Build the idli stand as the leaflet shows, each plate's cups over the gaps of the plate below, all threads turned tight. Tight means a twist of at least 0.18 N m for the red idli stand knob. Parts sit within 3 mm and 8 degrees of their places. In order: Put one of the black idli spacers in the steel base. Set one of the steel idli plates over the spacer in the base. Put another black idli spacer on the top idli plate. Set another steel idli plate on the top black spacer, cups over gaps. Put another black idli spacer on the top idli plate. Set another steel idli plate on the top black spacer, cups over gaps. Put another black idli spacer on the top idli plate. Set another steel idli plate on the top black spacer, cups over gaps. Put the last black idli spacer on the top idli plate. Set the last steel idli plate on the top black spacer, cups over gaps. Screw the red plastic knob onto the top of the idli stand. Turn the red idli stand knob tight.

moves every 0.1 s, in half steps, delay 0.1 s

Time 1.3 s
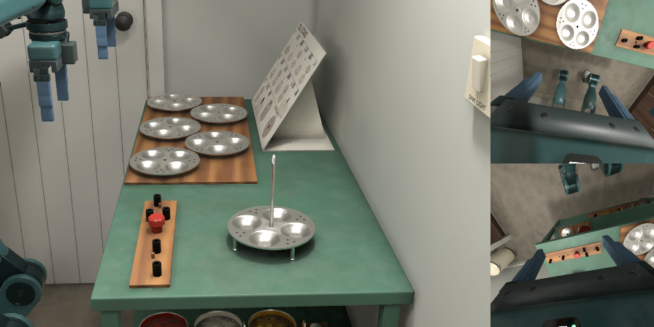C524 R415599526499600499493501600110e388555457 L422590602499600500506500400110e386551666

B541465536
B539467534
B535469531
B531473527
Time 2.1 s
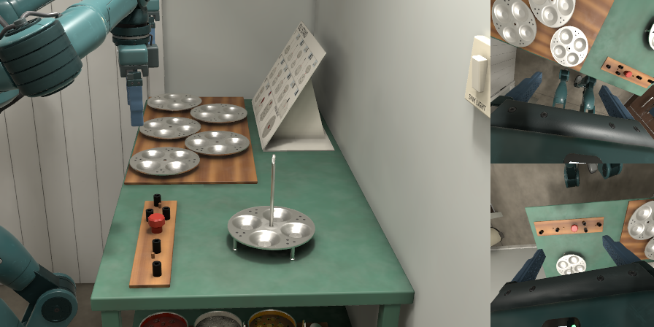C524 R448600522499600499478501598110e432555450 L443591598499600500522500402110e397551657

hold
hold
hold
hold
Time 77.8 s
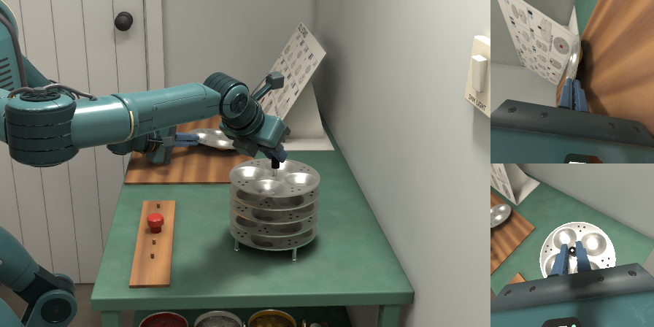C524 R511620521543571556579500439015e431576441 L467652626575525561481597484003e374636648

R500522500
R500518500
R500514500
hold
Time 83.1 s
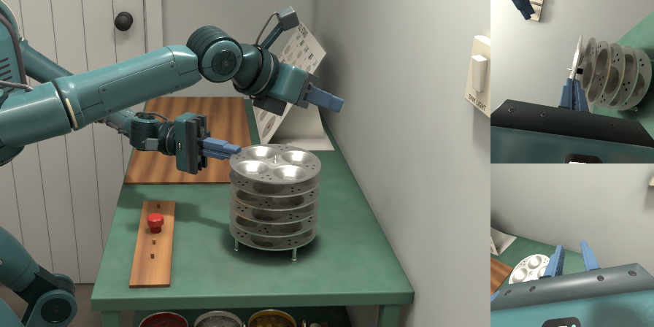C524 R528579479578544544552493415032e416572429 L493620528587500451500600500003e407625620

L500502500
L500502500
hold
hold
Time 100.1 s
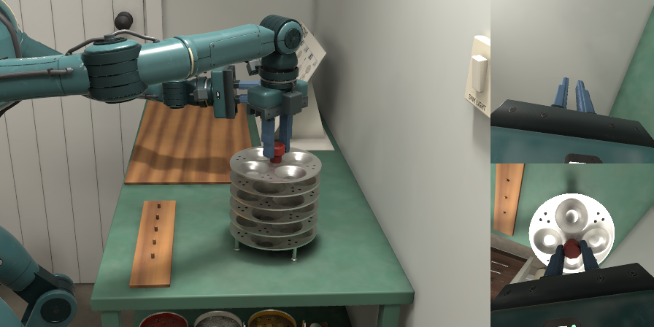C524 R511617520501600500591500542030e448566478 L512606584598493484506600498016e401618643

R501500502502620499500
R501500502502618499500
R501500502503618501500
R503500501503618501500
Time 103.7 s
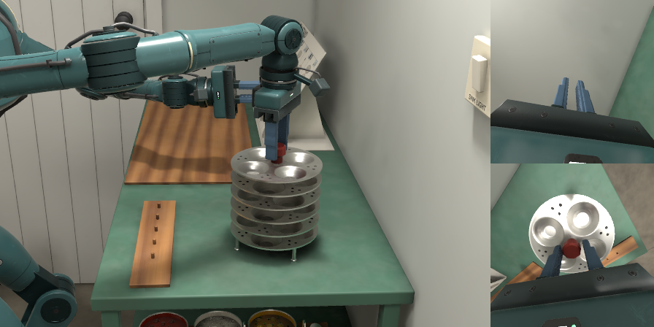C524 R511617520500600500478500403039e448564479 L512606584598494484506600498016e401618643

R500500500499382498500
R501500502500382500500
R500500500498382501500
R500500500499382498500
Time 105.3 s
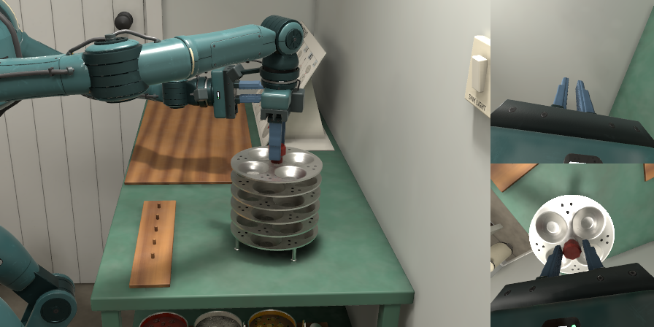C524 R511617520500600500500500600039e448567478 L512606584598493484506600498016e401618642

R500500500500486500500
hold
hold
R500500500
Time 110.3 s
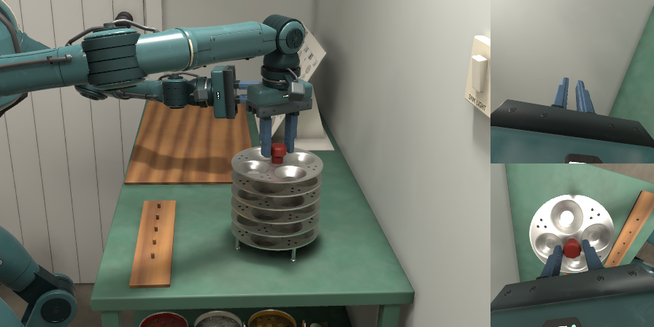C524 R511617520500600500424500435039e448563480 L512606584598494484506600498016e401618643

R499500498500380500500
R500502500499382498500
R500500500499382498500
R500500500500382500500
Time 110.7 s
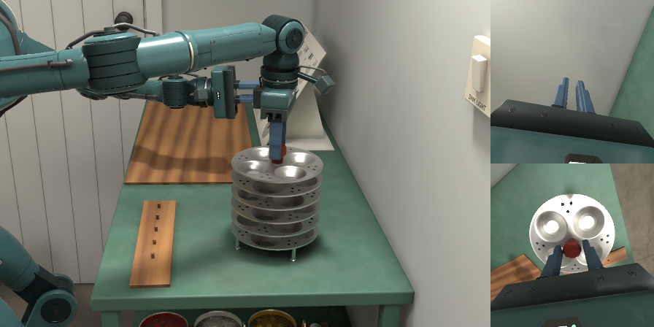C524 R511617520500600499499499400039e448564479 L512606584598493484506600498016e401618643

R500500500500382500500e501498502
R500500500499382498500
R500498500499382498500
R500500500500382500500
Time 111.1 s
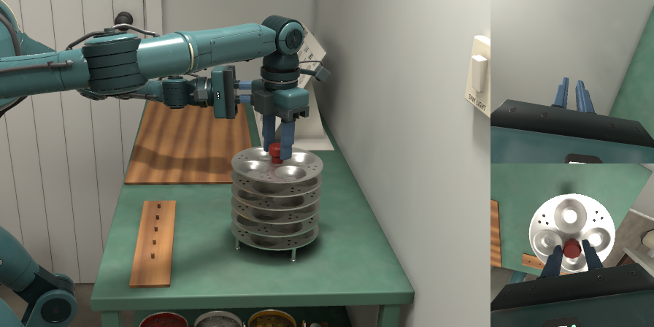C524 R511617520501600500574499433039e448564479 L512606584598493484506600498016e401618643

R500502500500382500500
R500500500500382500500
R500500500499382498500
R500500500499382498500
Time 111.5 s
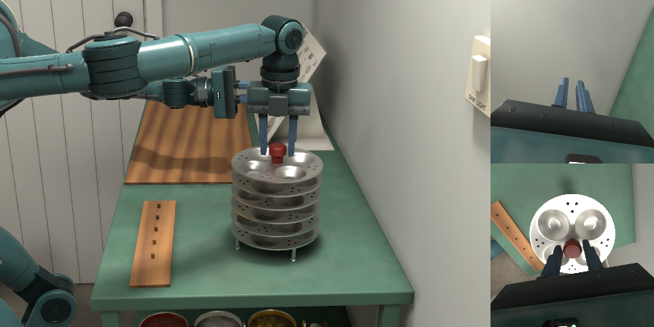C524 R511617520500600500598500521039e448566479 L512606584598493484506600498016e401618643

R500500500500382500500
R500500500500382500500
R500500500500382500500
R500500500499380498500
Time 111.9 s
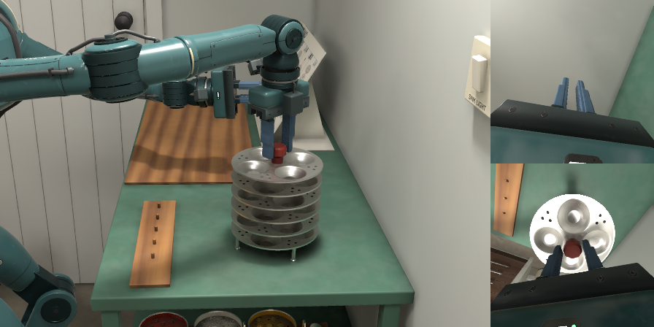C524 R511617520500600500549500587039e448567479 L512606584598493484506600498016e401618643

R500500500499380498500
R500500500500406500500
R500500500500452500500
hold
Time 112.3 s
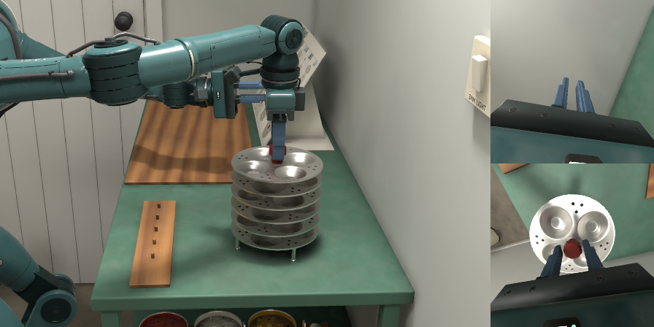C524 R511617520500600501489499599039e448567479 L512606584598494484506600498016e401618643

hold
R500500500500502500461
hold
hold
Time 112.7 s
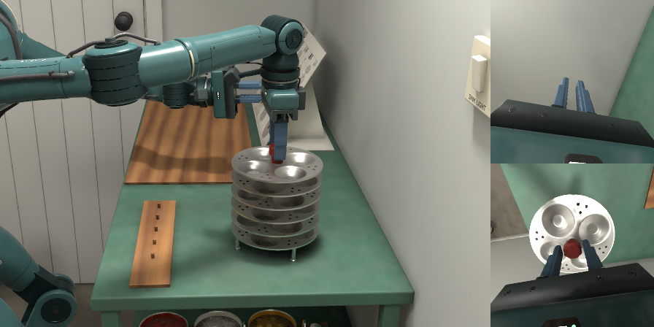C524 R511617520500600501488499599032e448567478 L512606584598493484506600498016e401618643

hold
R500500500500508500500
R500500500500546500500e501492502
R500500500500590500500
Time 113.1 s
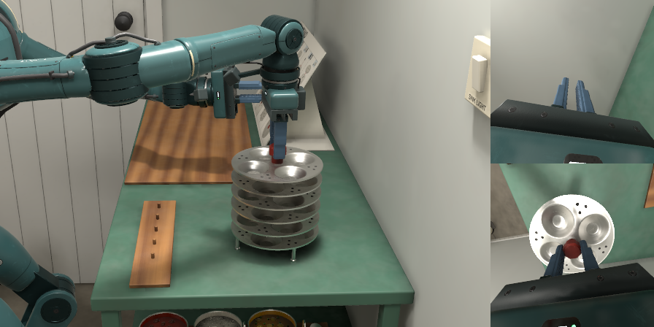C524 R511617520500600501501499600030e448567479 L512606584598493484506600498016e401618643

R500500500501612502500
R500500500501618502500
R499500498501618502500
R499500498501618502500
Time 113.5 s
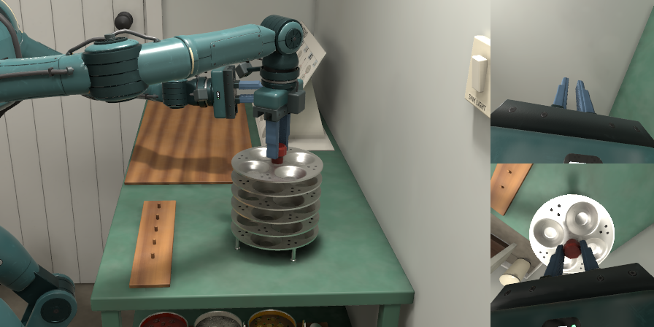C524 R511617520501600500573500568030e448566479 L512606584598493484506600498016e401618643

R499500498501618502500
R499500498501618502500
R499500498501618502500
R499500498501620502500e500490504
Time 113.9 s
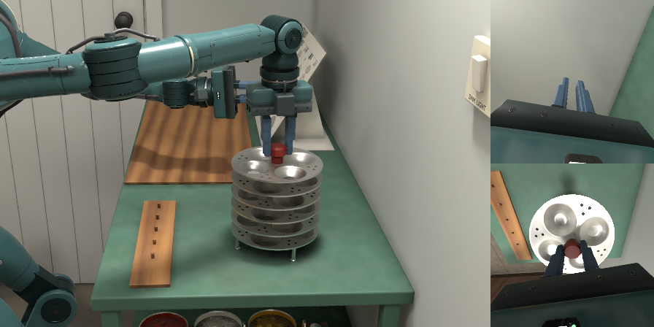C524 R511617520501600499600499490030e448566479 L512606584598494484506600498016e401618643

R499500498501620502500
R499500498501620502500
R499500498501618502500
R498500501501618502500
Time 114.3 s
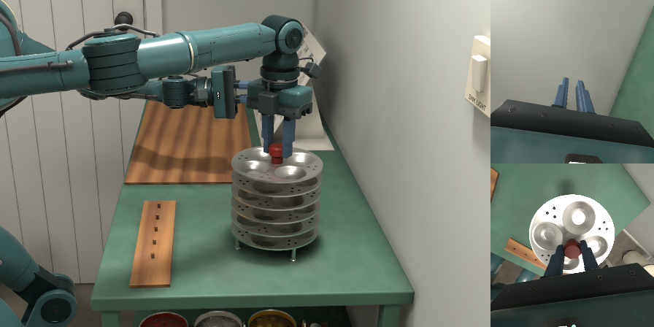C524 R511617520500600499566499425030e448564480 L512606584598493484506600498016e401618643

R498500501501618502500
R498500501501618502500
R498500501503618501500
R498500501502618499500
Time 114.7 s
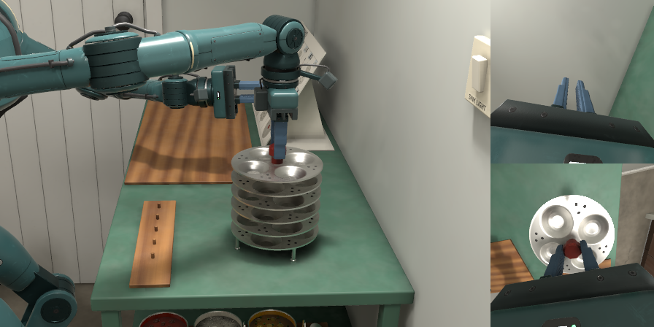C524 R511617520500600498489498401030e448564480 L512606584598494484506600498016e401618643

R498500501502618499500
R498500501502618499500
R500500500503618501500e498490501
R500502500502618499500
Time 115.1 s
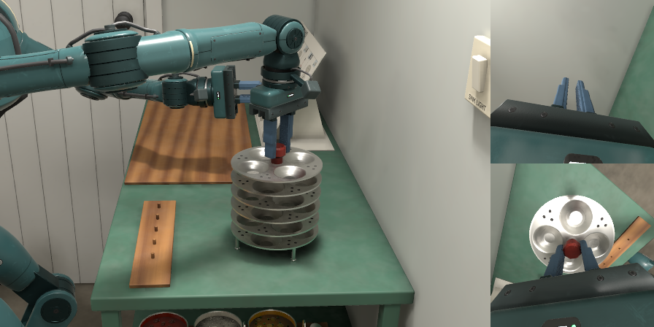C524 R511617520499600499412499452030e448563480 L512606584598494484506600498016e401618643

R500500500500618500500
R500500500500618500500
R500500500500618500500
R500500500500612500500
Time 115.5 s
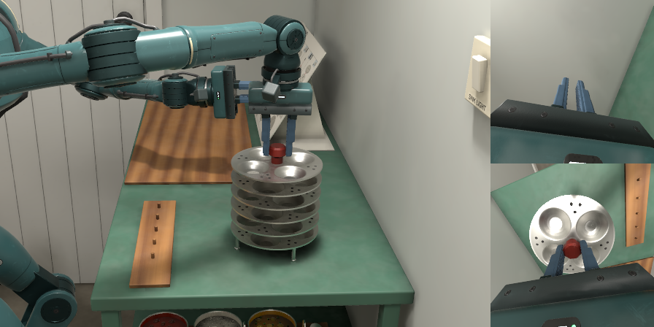C524 R511617520499600500403499523030e447561480 L512606584598494484506600498016e401618643

R500500500500572500500
R500500500500528500510
R500500500500504500509
hold
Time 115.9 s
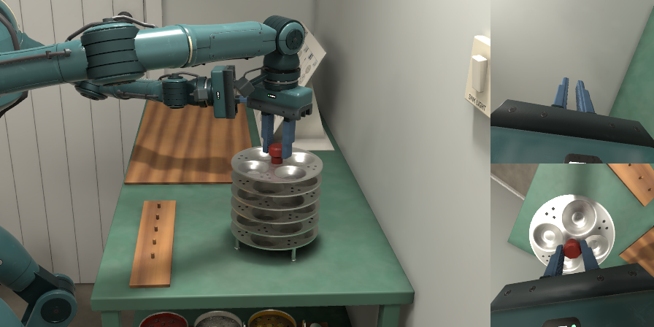C524 R511617520499600500421499561040e447561480 L512606584598493484506600498016e401618643

R500500500500500500500
R500500500500492500500
R500500500500454500500
R500500500500410500500
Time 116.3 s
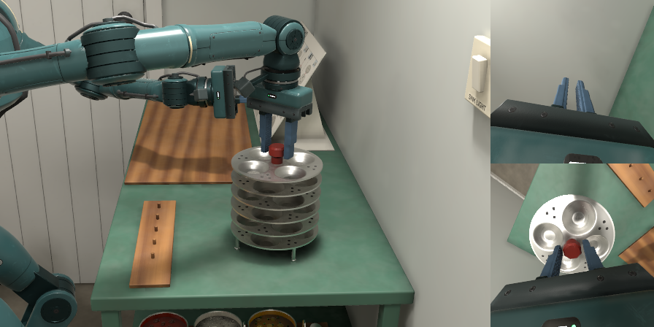C524 R511617520499600500414499551039e447561480 L512606584598493484506600498016e401618643

R500500500500388500500
R500500500499382498500
R500500500499382498500
R500500500500380500500
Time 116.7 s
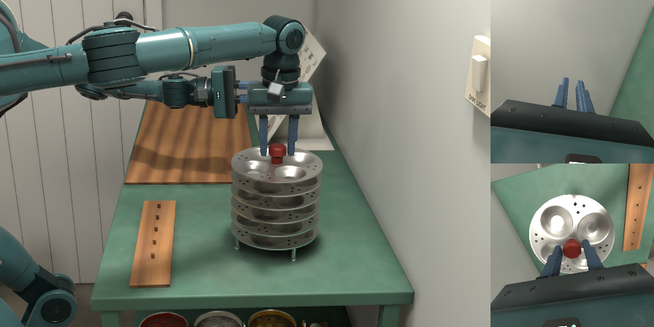C524 R511617520499600499404499472039e448563480 L512606584598493484506600498016e401618643

R500500500500382500500
R500502500500382500500
R500502500500382500500
R502500499500380500500
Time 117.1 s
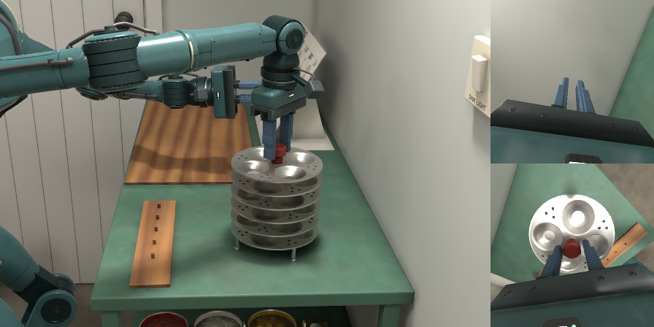C524 R511617520499600499458499409039e448564480 L512606584598493484506600498016e401618643

R500498500499382498500e498496496
R500500500499382498500
R500500500500382500500
R502500499500382500500
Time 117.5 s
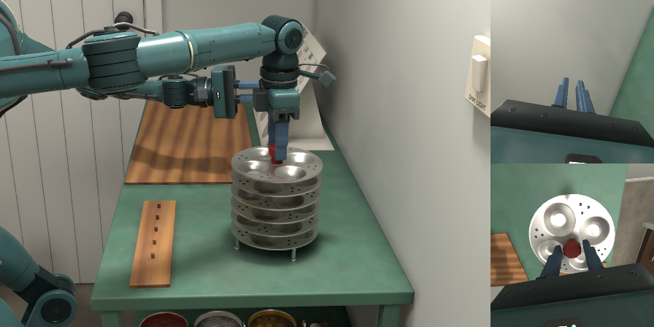C524 R511617520500600499549499413039e448564480 L512606584598493484506600498016e401618643

R500500500500382500500
R500500500500382500500
R500500500500382500500
R500500500500382500500
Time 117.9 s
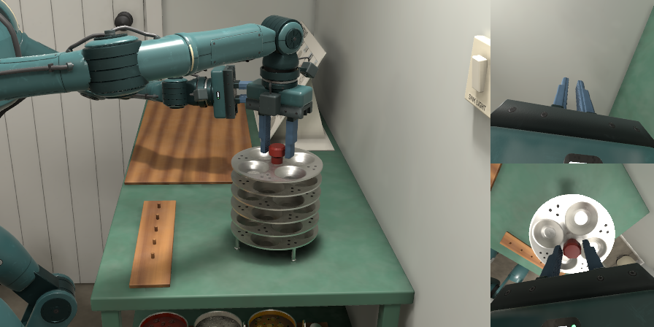C524 R511617520500600499598500479039e448565479 L512606584598494484506600498016e401618643

R500500500500382500500
R500502500500382500500
R500500500500382500500
R500500500500382500500
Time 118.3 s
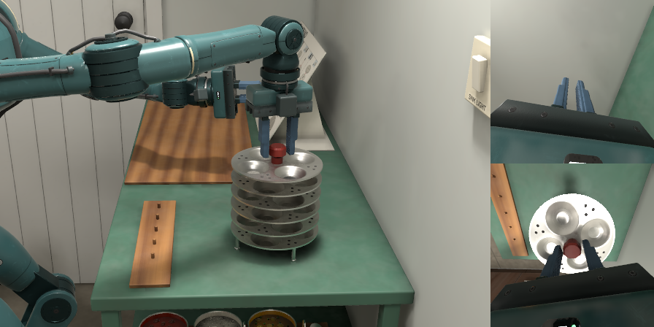C524 R511617520500600500581500559039e448567479 L512606584598494484506600498016e401618643

R500500500500380500500
R500500500500382500500
R500500500500382500500e497496499
R500500500499390498500
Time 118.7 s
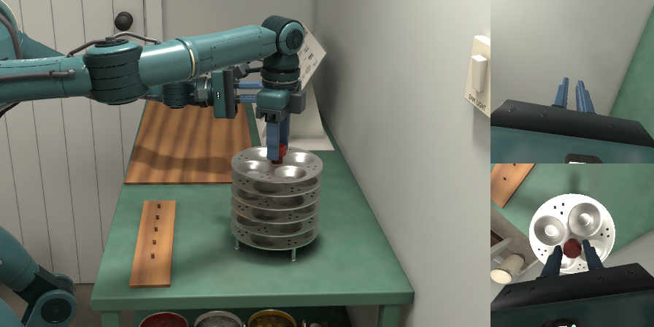C524 R511617520500600500519500598039e448567479 L512606584598493484506600498016e401618643

R500500500499428498500
R500500500500472500500
hold
hold
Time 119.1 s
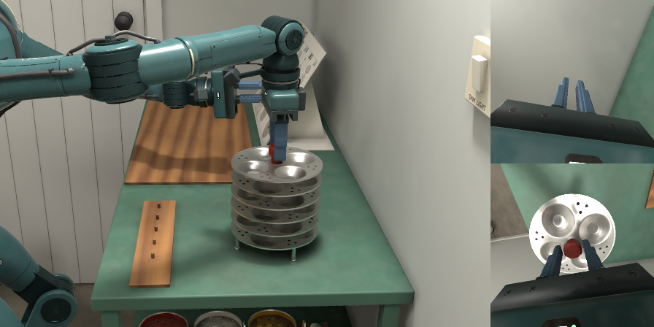C524 R511617520500600500488500599039e448567479 L512606584598494484506600498016e401618643

R500500500500500500461
hold
hold
hold
R499500498500508500500
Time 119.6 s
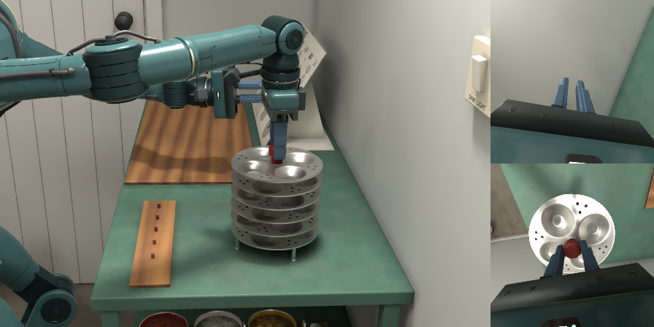C524 R511617520500600500487500599030e448567479 L512606584598494484506600498016e401618643

R499500498500542500500
R499500498501580502500
R500500500501600502500
R500500500501606502500
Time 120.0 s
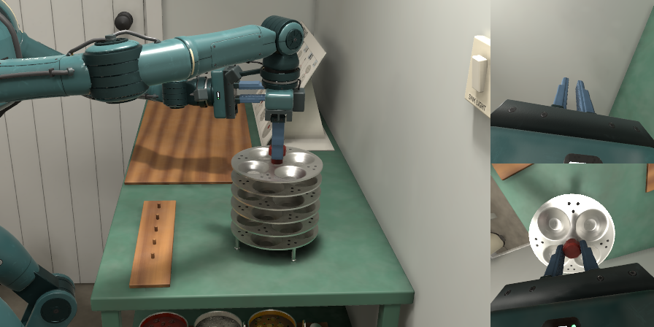C524 R511617520500600500525500597030e448567479 L512606584598493484506600498016e401618643

R500500500501606502500
R499500498501606502500
R499500498501604502500
R499500498501604502500
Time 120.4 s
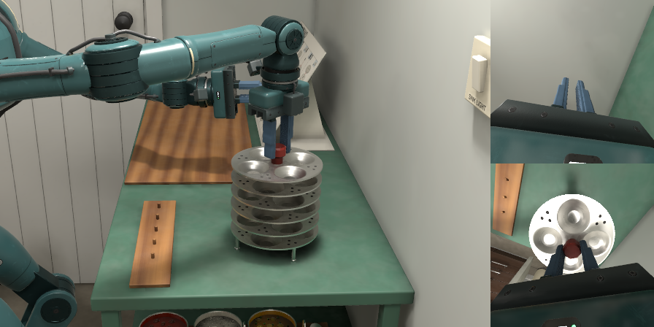C524 R511617520500600500589500546030e448566479 L512606584598493484506600498016e401618643

R500500500501606502500
R500500500501606502500
R500500500501606502500e499492503
R500502500501606502500
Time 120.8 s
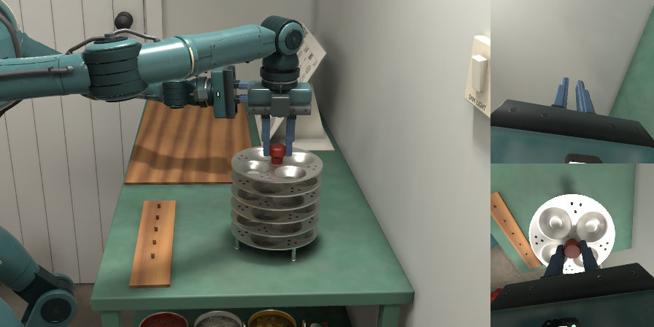C524 R511617520501600500598499481030e448565479 L512606584598493484506600498016e401618643

R500502500501604502500
R500502500501598502500
R500500500501564502500
hold
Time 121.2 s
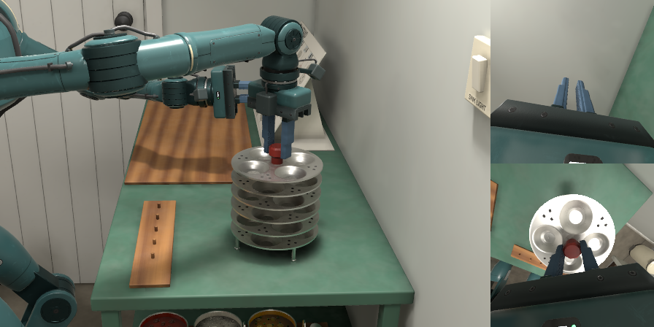C524 R511617520501600499563499422030e448565479 L512606584598493484506600498016e401618643

hold
hold
R500502500503548501500
R500504500503598501500
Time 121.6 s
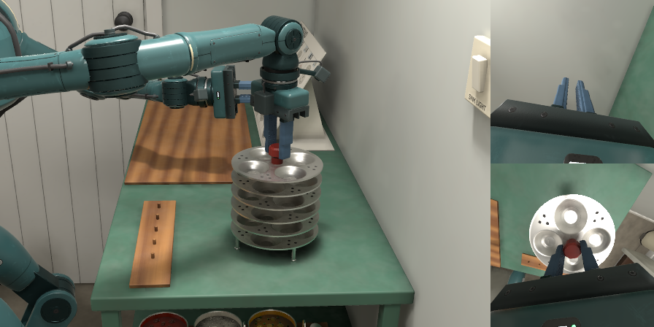C524 R511617520501600499557499418030e448565479 L512606584598493484506600498016e401618643

R500506500503620501500
R500508500503622501500
R500510500503622501500e500496500
R500512500503622501500e500496500
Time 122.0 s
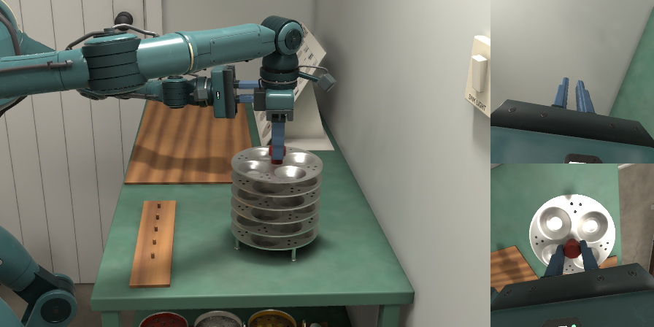C524 R511617520501600499476499403030e448564479 L512606584598493484506600498016e401618643

R500514500503622501500e500496500
R500516500503614501500
R500516500503574501500
R500516500501530502500
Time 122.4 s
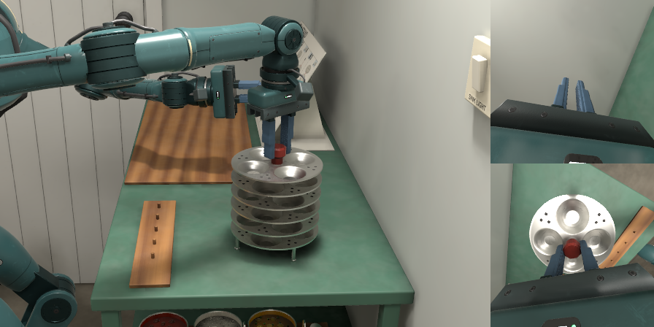C524 R511617520501600499413500451030e447562480 L512606584598493484506600498016e401618643

hold
R500516500501502502500
hold
hold
R500516500501548502500
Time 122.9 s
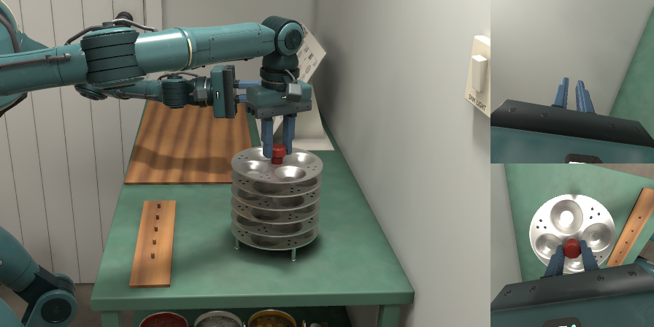C524 R511617520500600500410500455030e447562480 L512606584598493484506600498016e401618643

R500516500501586502500
R500516500501570502500
R500516500501530502500
hold
